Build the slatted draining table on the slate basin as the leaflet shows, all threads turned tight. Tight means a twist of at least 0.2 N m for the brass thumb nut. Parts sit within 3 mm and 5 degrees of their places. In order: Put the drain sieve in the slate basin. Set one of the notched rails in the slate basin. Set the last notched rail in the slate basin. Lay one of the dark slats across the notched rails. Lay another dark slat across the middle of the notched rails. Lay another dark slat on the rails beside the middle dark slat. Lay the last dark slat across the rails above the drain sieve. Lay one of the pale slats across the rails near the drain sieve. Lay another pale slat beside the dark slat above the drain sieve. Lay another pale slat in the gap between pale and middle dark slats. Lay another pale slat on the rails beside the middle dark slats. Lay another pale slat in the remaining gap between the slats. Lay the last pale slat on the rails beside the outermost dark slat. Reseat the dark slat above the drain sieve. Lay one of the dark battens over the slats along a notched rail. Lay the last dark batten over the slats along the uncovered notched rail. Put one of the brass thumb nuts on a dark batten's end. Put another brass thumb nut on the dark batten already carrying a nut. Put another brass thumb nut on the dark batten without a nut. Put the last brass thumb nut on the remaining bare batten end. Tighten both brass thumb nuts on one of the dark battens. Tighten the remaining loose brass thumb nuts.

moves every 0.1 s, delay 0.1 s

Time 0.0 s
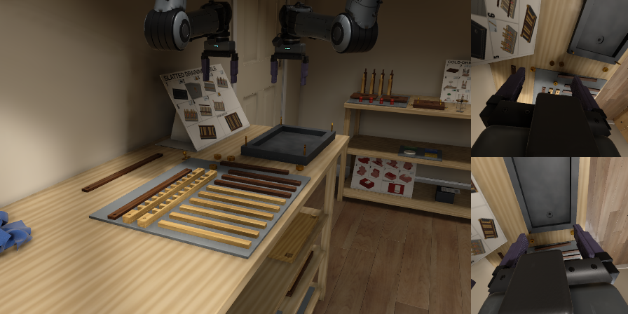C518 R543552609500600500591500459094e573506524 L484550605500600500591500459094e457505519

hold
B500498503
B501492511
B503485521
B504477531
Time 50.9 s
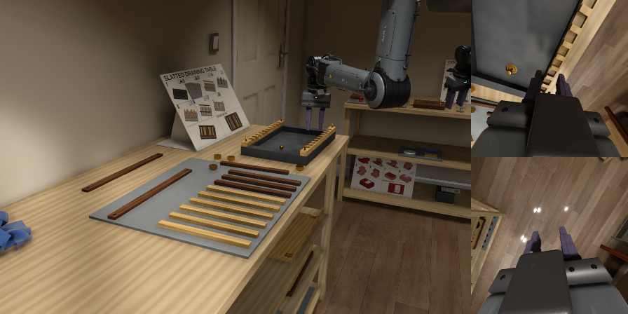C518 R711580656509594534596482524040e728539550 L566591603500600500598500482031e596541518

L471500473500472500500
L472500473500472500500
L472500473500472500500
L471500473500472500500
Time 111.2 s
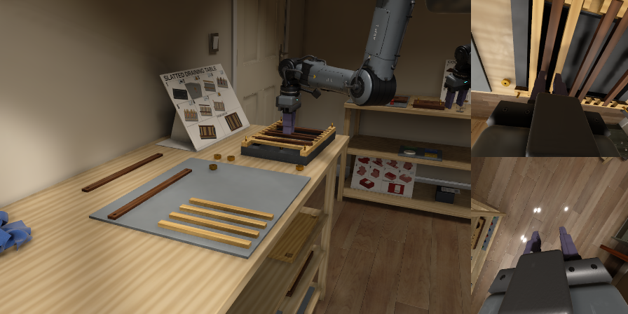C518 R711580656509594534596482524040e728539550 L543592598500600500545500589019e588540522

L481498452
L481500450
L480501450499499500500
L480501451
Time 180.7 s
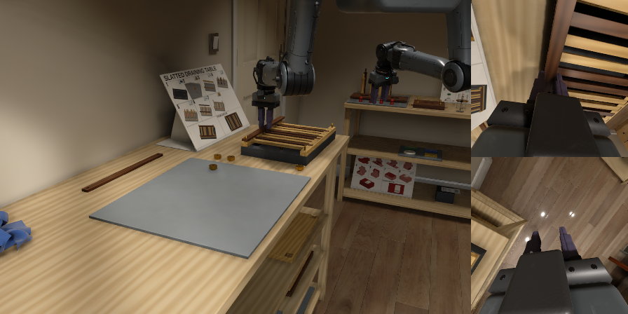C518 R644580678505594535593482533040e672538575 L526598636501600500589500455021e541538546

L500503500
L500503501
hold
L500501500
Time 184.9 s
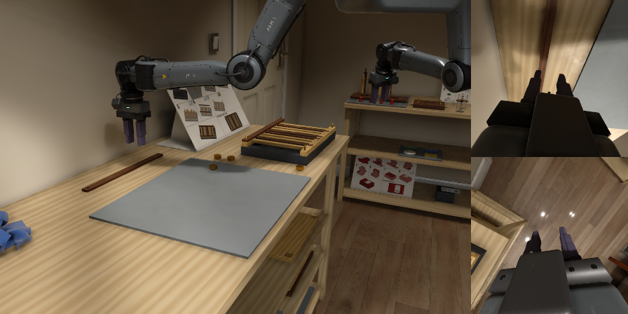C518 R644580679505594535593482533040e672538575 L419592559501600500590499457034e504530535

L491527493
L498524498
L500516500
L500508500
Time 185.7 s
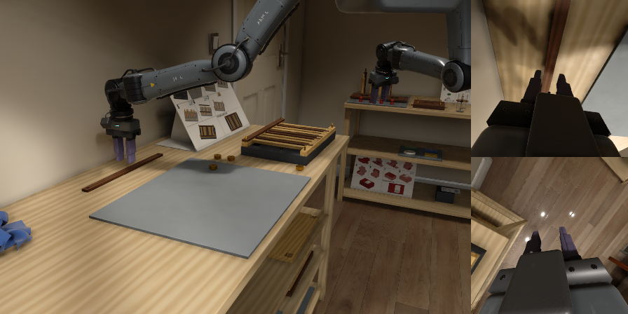C518 R644580679505594535593482533040e672538575 L414604554500600500590500457034e497526531

L500510501
L500514500
L500516500
L501514501
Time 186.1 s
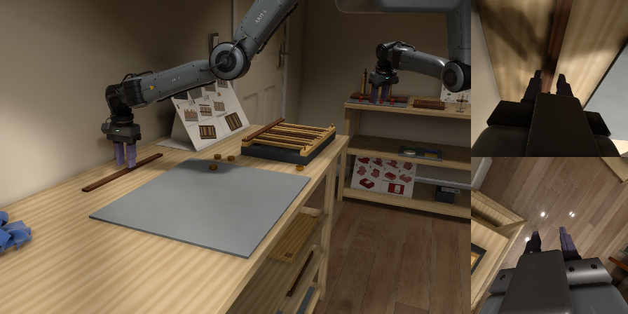C518 R644580679505594535593482533040e672538575 L414609555500600500590500457034e495525531

L500509501
L500504500
hold
hold
L500500500500500500466
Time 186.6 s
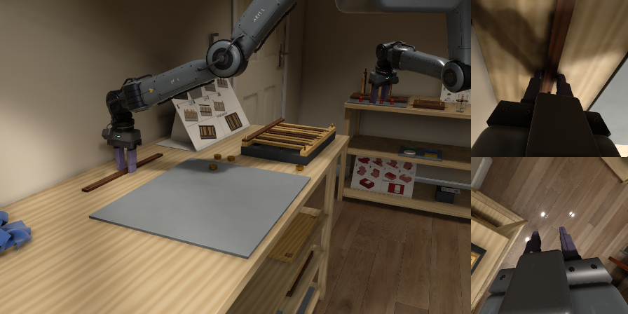C518 R644580678505594535593482533040e672538575 L414612555500600500590500457034e494524532

L500500500
hold
hold
hold
hold
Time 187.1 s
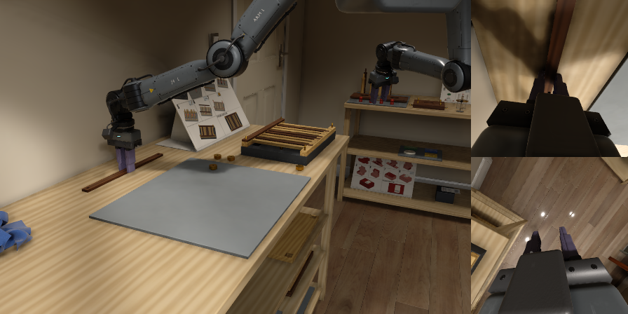C518 R644580679505594535593482533040e672538575 L414612555500600500590500457021e494524532

hold
Le504502505
Le506504508
Le506503508
hold
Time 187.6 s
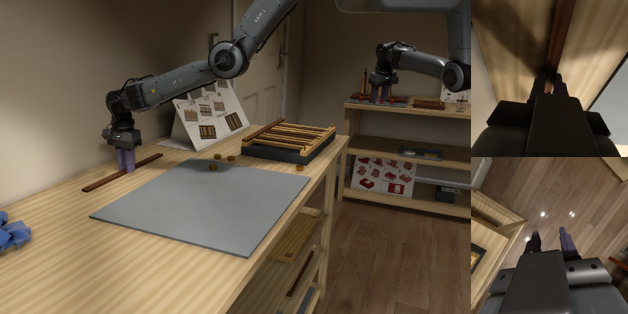C518 R644580679505594535593482533040e672538575 L414612555500600500590500457021e495525534

L500497501e504502505
L499492500e506504504
L500483500e508505500
L500474500
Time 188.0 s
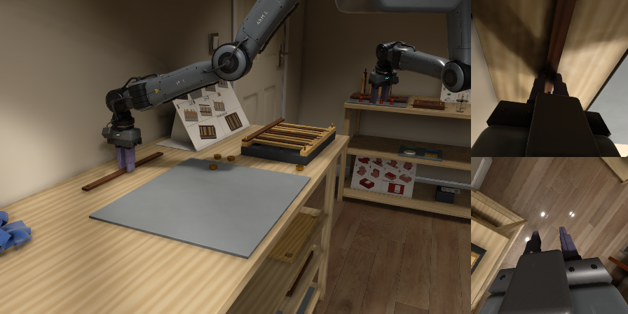C518 R645580679505594535593482533040e672538575 L414611555500600500590500457021e497526536

L502464500
L507457501
L518463503
L532475506
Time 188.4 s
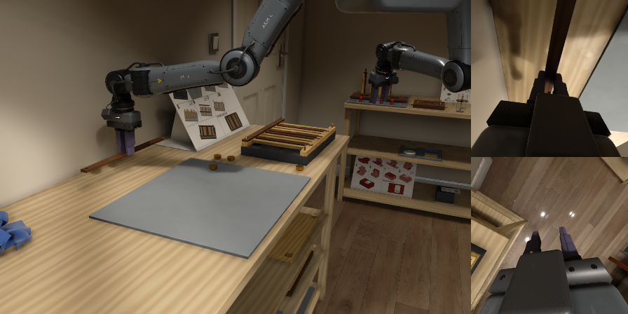C518 R644580679505594535593482533040e672538575 L415595555499600500590500457021e503529535

L544488508
L551497509
L553501510
L553501510
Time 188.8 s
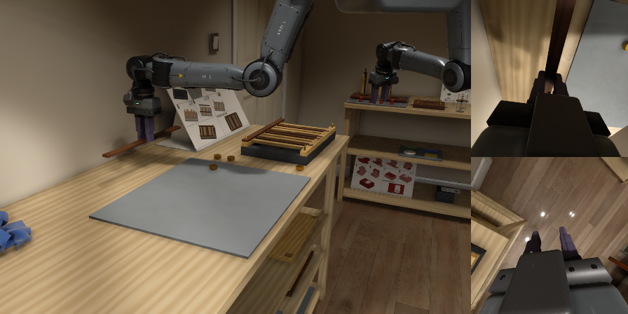C518 R644580679505594535593482533040e672538575 L432588559499600500590500457021e520537534

L553501510
L553501510
L552501510
L552501510500501499500
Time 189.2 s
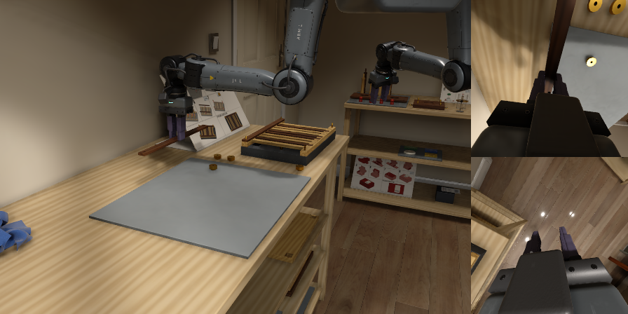C518 R644580679505594535593482533040e672538575 L456588563500600500590500457021e540540530

L552501510
L552500511e531496474
L552500512
L551501513
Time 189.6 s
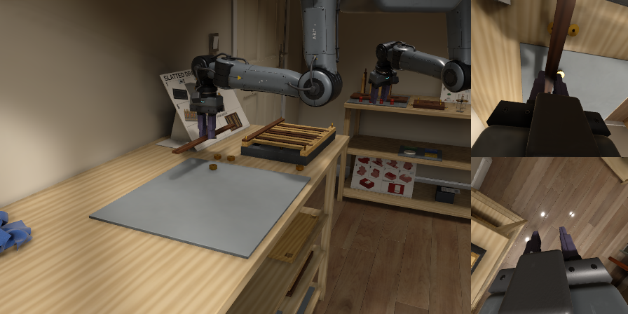C518 R645580679505594535593482533040e672538575 L479588569500600500590500456021e555539520

L551501514
L551500515
L550500516
L549500517500501500500
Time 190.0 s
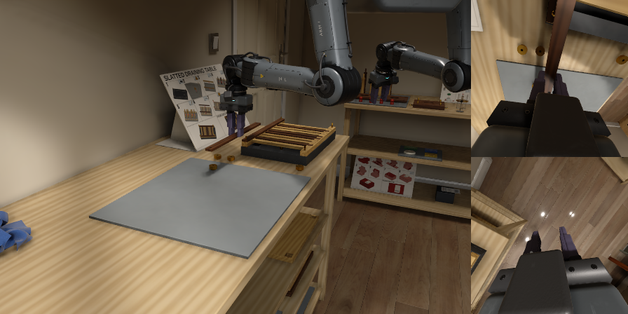C518 R645580679505594535593482533040e672538575 L502588575500600499590500457021e561536507

L549500519
L549500520
L549501521501500499500
L548501523
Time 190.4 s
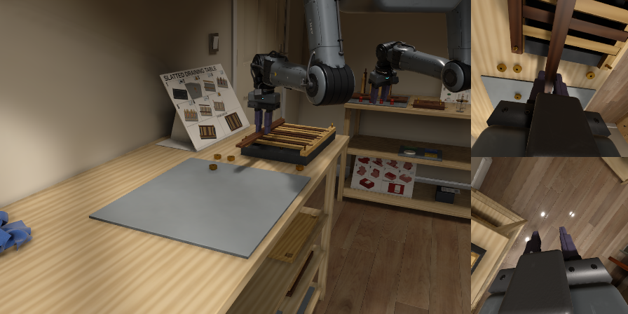C518 R644580678505594535593482533040e672538575 L524588584499600499590500456021e553535498

L547500524502501499500
L546500526
L546501527502500500500
L545500528502500499500
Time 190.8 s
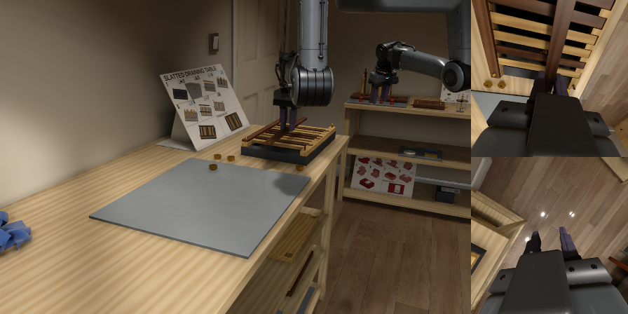C518 R644580678505594535593482533040e672538575 L545588594500600501589500455021e544537503

L544500527
L545501527
L538503523499501500500
L530507517498501500500
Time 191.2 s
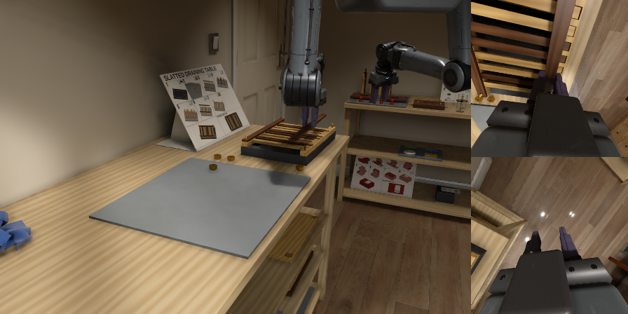C518 R645580678505594535593482533040e672538575 L565589606501600503589501455021e541540517

L518510510498500500500
L507510504
L500507501499500501500
hold
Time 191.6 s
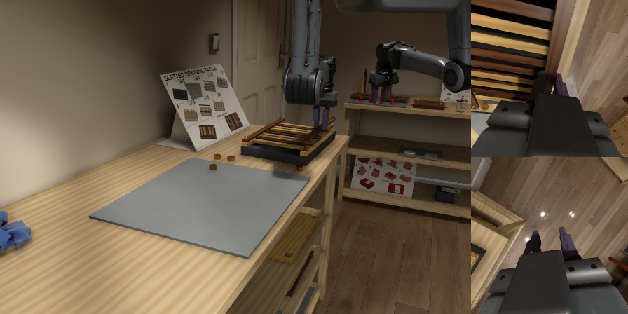C518 R645580679505594535593482533040e672538575 L574592611501600500589500455021e544540526

L500500500500500500500
hold
hold
hold
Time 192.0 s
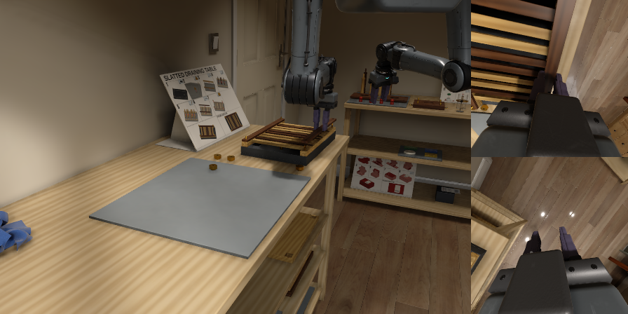C518 R644580678505594535593482533040e672538575 L574593611500600500589500455021e543540526

L500501500
L500503500
L499504500
L499504500
L500504500
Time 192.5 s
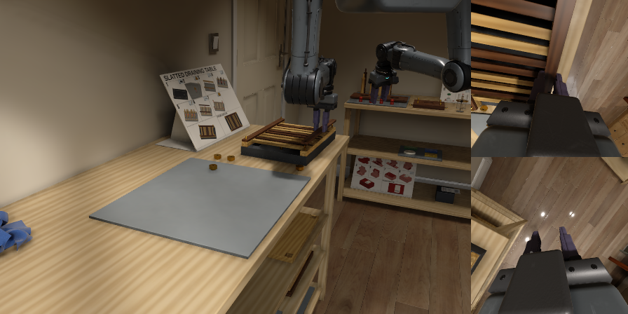C518 R644580679505594535593482533040e672538575 L574594611500600500589500455021e543540526

L501505500
L500505500
L500505500
L500506500
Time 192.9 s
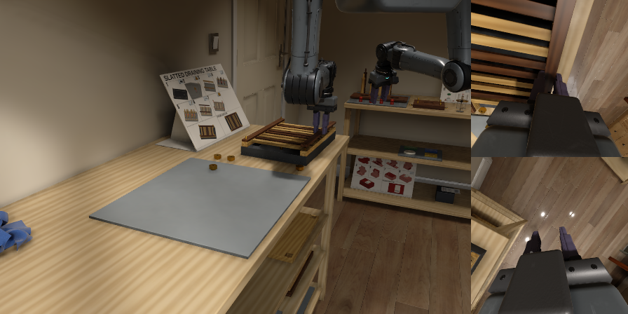C518 R644580679505594535593482533040e672538575 L574596611500600500589500455021e543540526

L500506500
L500505500
L500504500
L500503500
